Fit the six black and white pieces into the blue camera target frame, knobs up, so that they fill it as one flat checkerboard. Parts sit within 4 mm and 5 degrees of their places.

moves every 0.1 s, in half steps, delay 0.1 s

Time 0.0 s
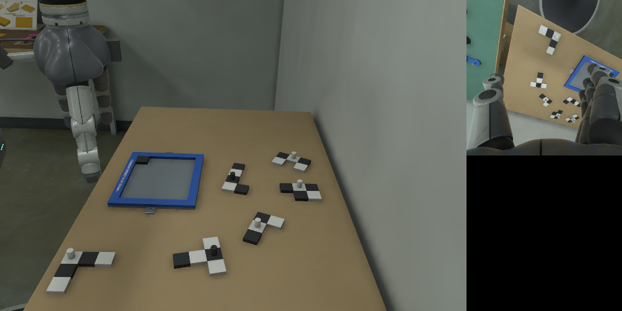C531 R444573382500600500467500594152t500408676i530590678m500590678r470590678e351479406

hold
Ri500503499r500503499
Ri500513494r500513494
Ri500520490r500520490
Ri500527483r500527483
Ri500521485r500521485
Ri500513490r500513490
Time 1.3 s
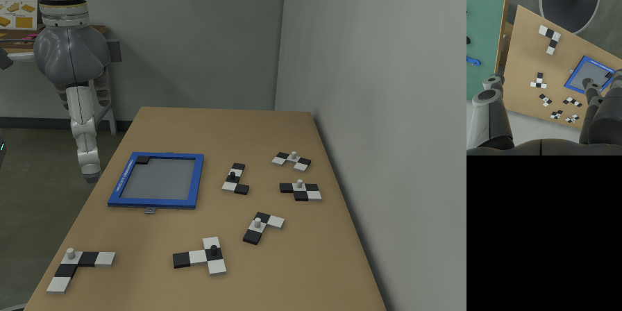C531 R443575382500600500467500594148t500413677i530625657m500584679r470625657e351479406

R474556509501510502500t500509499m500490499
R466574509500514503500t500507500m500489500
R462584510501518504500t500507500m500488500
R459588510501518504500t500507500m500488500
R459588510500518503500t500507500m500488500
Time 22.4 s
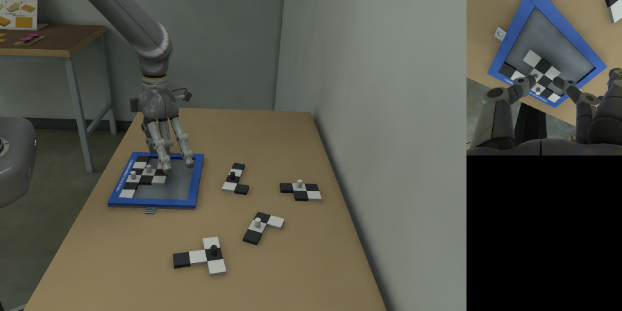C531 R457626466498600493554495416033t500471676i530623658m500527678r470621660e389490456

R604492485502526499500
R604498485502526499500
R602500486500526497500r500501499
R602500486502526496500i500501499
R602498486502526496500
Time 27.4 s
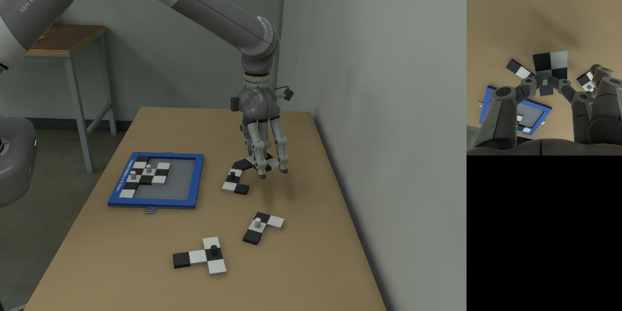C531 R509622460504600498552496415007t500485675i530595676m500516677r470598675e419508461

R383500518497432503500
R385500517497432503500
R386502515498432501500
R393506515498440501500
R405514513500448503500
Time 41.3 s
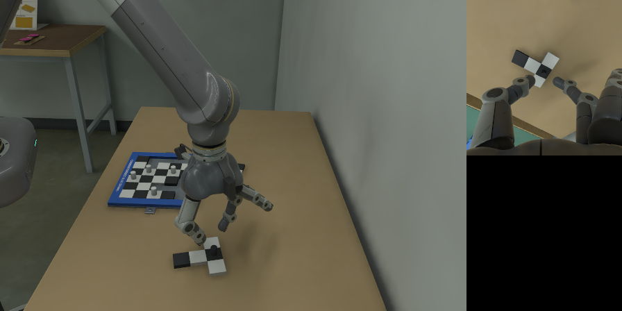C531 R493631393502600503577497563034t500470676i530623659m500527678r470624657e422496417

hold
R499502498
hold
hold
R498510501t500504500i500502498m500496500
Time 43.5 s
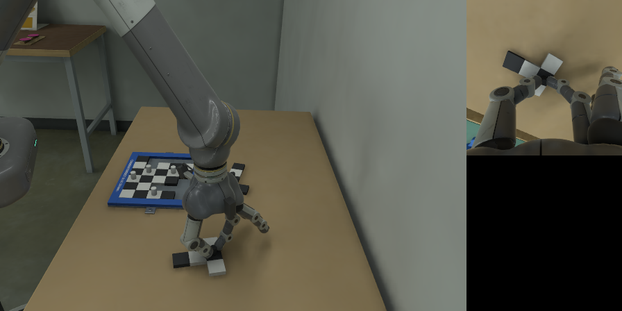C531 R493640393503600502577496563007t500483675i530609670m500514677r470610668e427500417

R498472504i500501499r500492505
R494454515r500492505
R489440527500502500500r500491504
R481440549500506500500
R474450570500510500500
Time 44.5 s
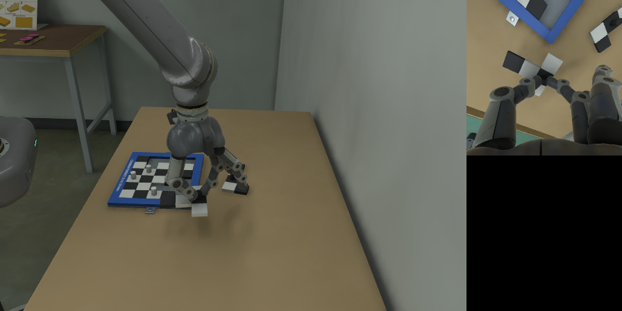C531 R481622421504600503585495553007t500483675i530603673m500514677r470595676e404487427

R465506590501512502500
R467514583503510500500
R471520575503508500500e491502530
R477530560
R482536548500502500500
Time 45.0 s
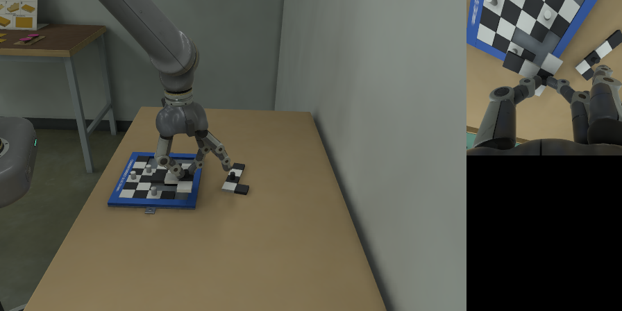C531 R472626444504600503589495544007t500483675i530603673m500514677r470595676e401487435

R490536529
R494532515
R498524507
R497518503
R500508500
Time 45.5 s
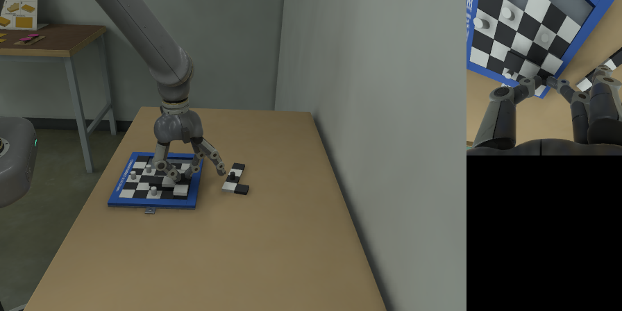C531 R470634450503600503590496544007t500483675i530603673m500514677r470595676e405490439

hold
hold
hold
R500502500
R500504500
R500504500
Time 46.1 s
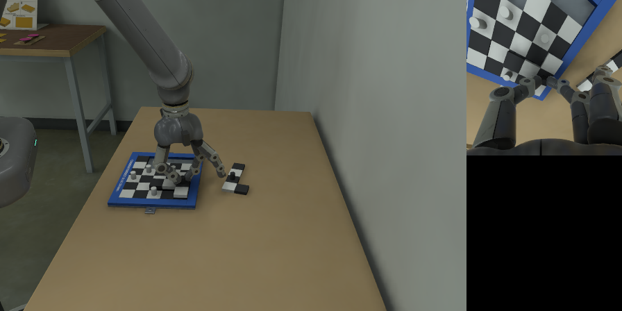C531 R470636450504600503590495544007t500483675i530603673m500514677r470595676e405490439

R500504500
R499506498
R499508498
R498508501
R498508501
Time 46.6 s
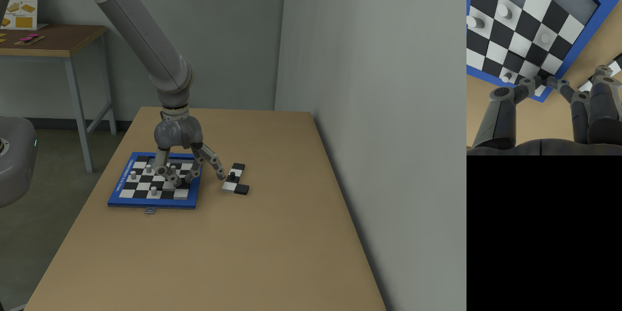C531 R470637450504600503590495544007t500483675i530603673m500514677r470595676e407491439

R500510500
R502508499
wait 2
Rt500515494i500503498m500476489
R500500500t500505498i500501499m500492497
Rt500499500i500501500m500501500
Rt500498500m500502500
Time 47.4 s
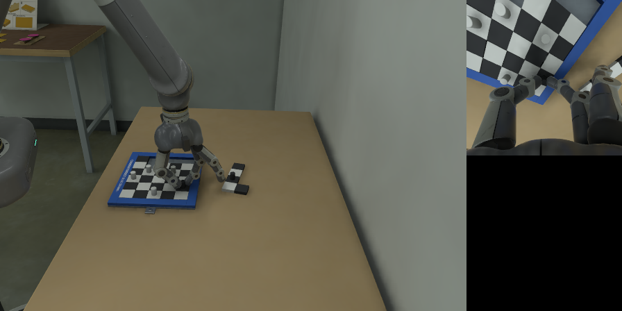C531 R470639450504600503590495544009t500482675i530601674m500514678r470595676e408491440

R500500500t500497500m500503500
R500498500t500496500i500501500m500503500
R500488500t500489500i500511493m500511500r500513493
R503474500t500491500i500515489r500520489
R512456506500502500500i500511492
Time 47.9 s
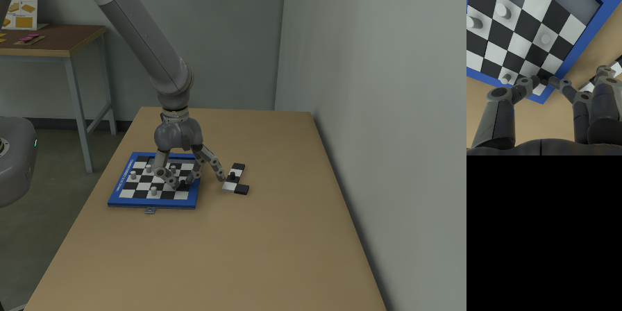C531 R470637450504600503590495544025t500475675i530609670m500523678r470602672e406490439

R524444511500504500500i500508493r500516489
R548446518498512501500i500508493r500511492
R570458526498520501500i500507494r500509493
R582480534498522501500
R585496534498522501500i500502498
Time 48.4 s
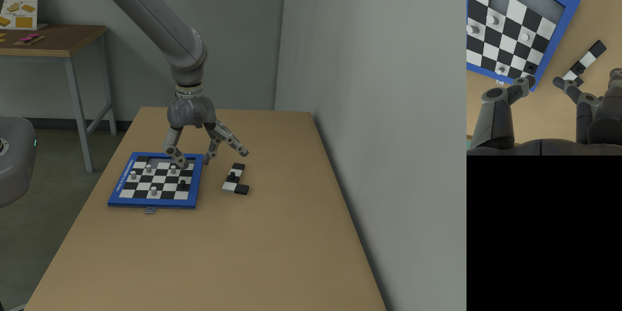C531 R483624455504600502594496533034t500471675i530623658m500527678r470624658e407492442

R578508529500520500500i500501499
R567518525499518498500
R549526519499512498500t500500501
R533532515502508499500
R516528507502504499500
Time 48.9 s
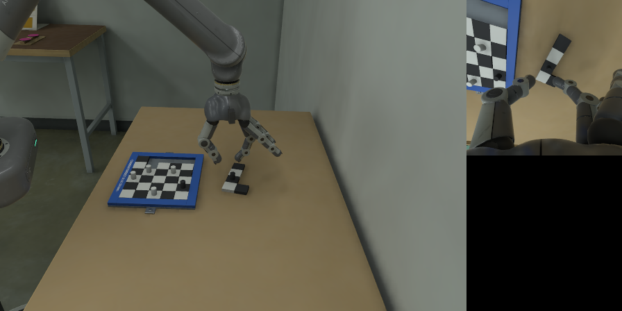C531 R500628462503600500598497518034t500470676i530624657m500528678r470624657e420503450

R506520501
hold
R500504500
hold
R499500498
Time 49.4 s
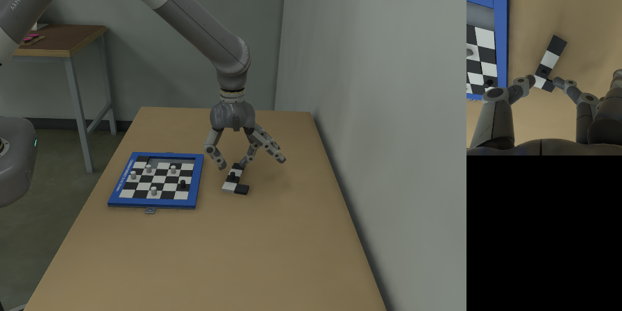C531 R502632463503600501599497517034t500471676i530624657m500528678r470624657e421504451

R499500498t500505500m500496500
R499508498
R500520500t500506500m500496500
R500528500t500506500m500496500
R502528499t500506500m500496500
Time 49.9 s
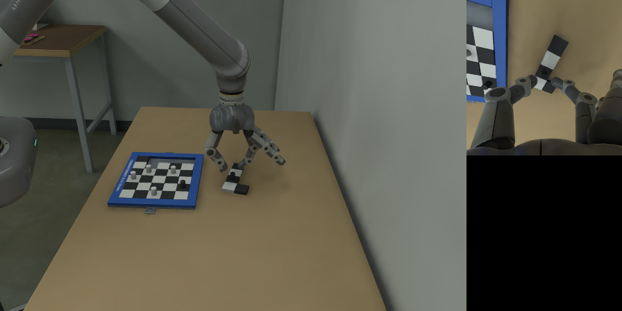C531 R502635463503600501599497517024t500476676i530625657m500523678r470624657e423506452

R499522498t500506500m500496500
R500514500t500505500m500496500
R498506501t500505500m500496500
Rt500506500m500496500
Rt500501500m500499500
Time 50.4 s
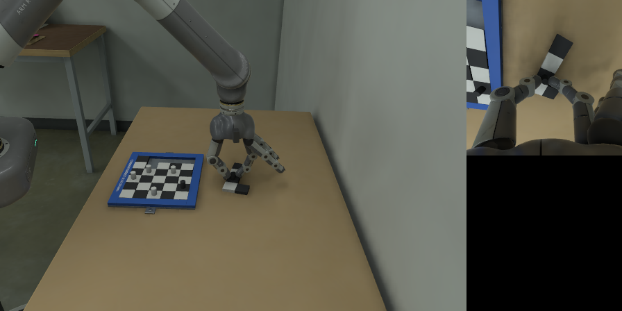C531 R502640463503600501599497517012t500483676i530624657m500518678r470624657e424507452

R500500500t500507496i500497503m500488495r500498501
Rt500515493i500493506m500476489r500495504
Rt500521489i500493506m500468483r500493506
Rt500520490i500492506m500469484r500492506
Ri500492506r500492506
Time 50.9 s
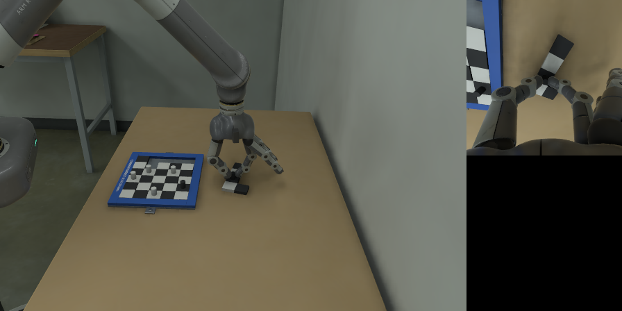C531 R502640463503600501599497517007t500486675i530618662m500516677r470619662e424507452

Ri500492506r500492506
Ri500492505r500492505
R500498500i500492505r500492505
R500488500i500492505r500492505
R497472503i500492504r500492505
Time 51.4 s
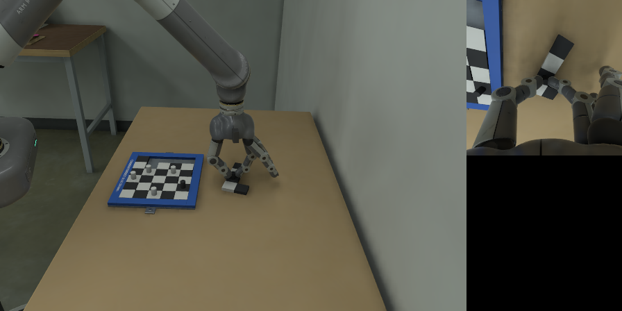C531 R502639463503600501599497517007t500486675i530606671m500516677r470606671e424507452

R487454506500506500500
R475442510500516500500
R458442519500536500500i500495502
R445452527500554500500e434468523
R434466533499564498500
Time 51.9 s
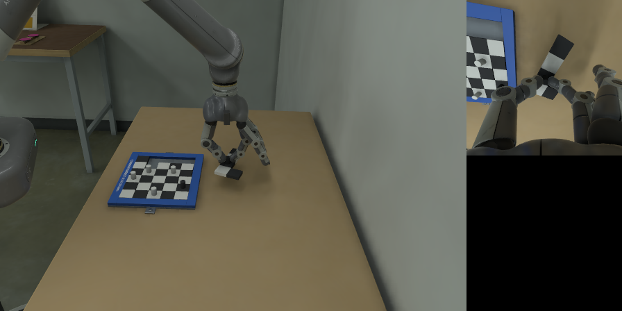C531 R495626466504600500600496496007t500486675i530597675m500516677r470599675e411498453

R428478535497566500500
R425490535498566501500
R425498535500566500500
R425502535500564500500
R425506535498562501500
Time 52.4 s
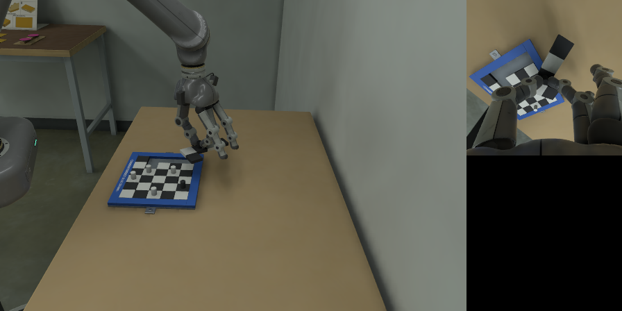C531 R474622475505600497578495437007t500486675i530595676m500516677r470599675e393493458

R428514533497562500500
R433522532497556500500
R445528527498536501500
R457534520501516502500
R472538513
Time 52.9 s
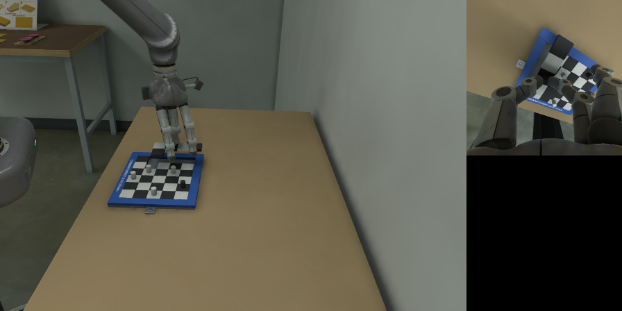C531 R456627483503600494540494409007t500486675i530595676m500516677r470599675e383494465

R484534508500500500500
R494526502
R497516500
R499508498
R500502500
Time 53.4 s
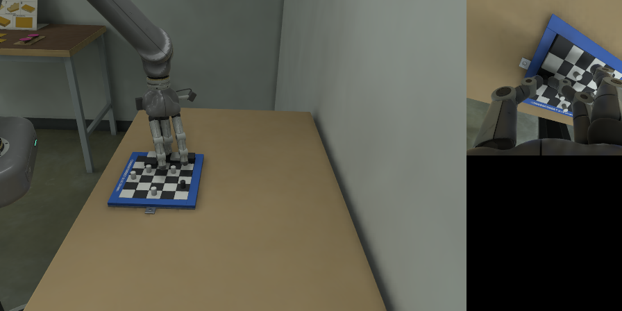C531 R453635485503600494540494408007t500486675i530595676m500516677r470599675e384496468

hold
hold
hold
R500502500498500501500
R500504500
R500506500
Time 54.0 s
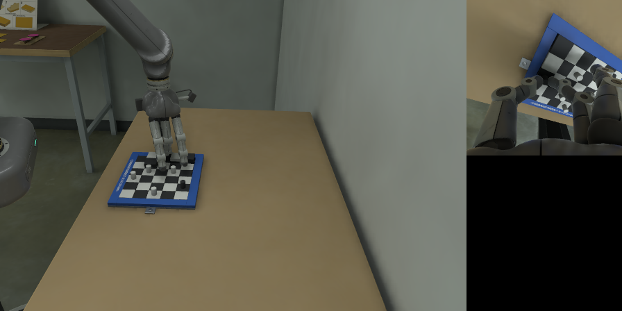C531 R453635485502600494540493409007t500486675i530595676m500516677r470599675e384497469

R500506500
R500508500
R500508500
R500508500
R499508498
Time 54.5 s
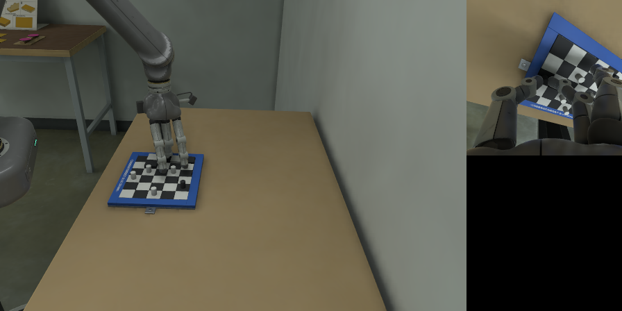C531 R453637485502600494540493408007t500486675i530595676m500516677r470599675e385498470

R497510500
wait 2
R500500500t500514494m500475489
R500498500t500505498m500491497
Rt500499500m500501500
Rt500498500m500502500
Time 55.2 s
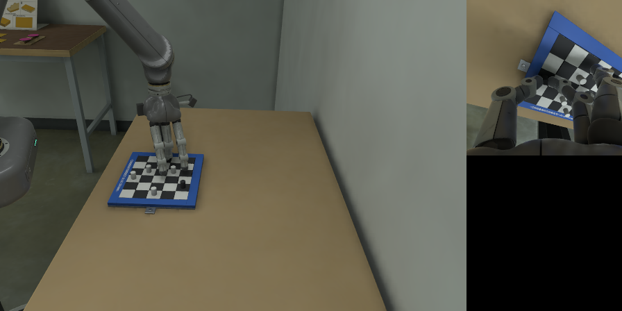C531 R453639485502600494540493409010t500485675i530595676m500518678r470599675e386498470

Rt500497500m500503500
R500498500t500496500m500503500
R500488500t500485500i500514493m500512500r500512492
R502476499t500484500i500520489m500512500r500515491
R502458499t500487500i500522486r500516489
R501442502i500515489r500514489
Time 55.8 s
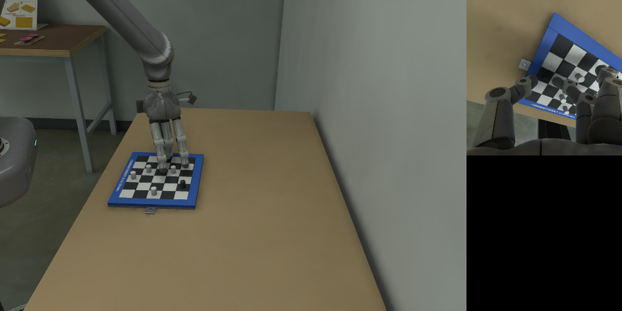C531 R453635485502600494540493409036t500470675i530610668m500530678r470611668e383495467

R504426505i500510492r500510491
R508420506i500506495r500507494
R512424508i500504497r500504497
R510432510t500499500e484488480
R509444508
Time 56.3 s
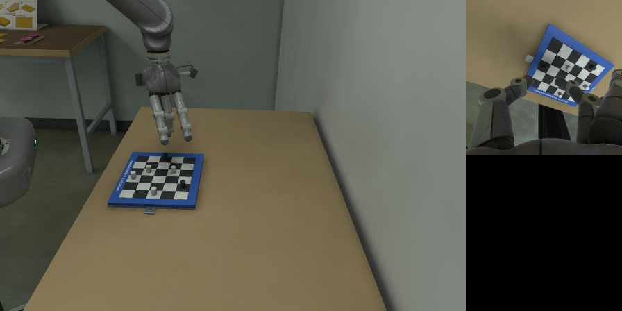C531 R455614486502600494540494408043t500466675i530625657m500532678r470624657e378489458

R508456506
R508470504
R507480505
hold
R501498502
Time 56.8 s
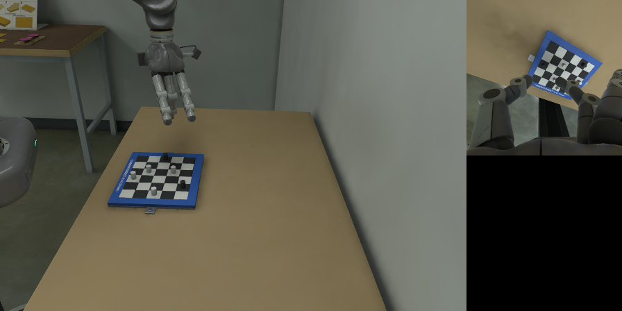C531 R456605488502600494540493408044t500465675i530625657m500532678r470624657e377488455

hold
hold
hold
hold
hold
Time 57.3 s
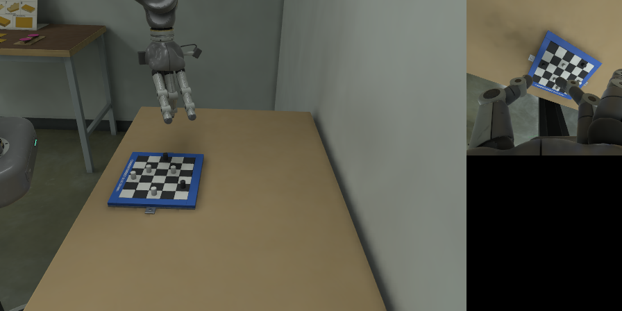C531 R457605488502600494540493408044t500465675i530625657m500532678r470624657e377488455

hold
hold
hold
hold
hold
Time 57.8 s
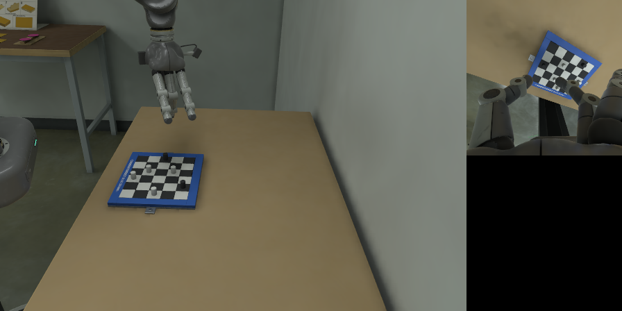C531 R457605488502600494540493408044t500465675i530625657m500532678r470624657e377488455

done
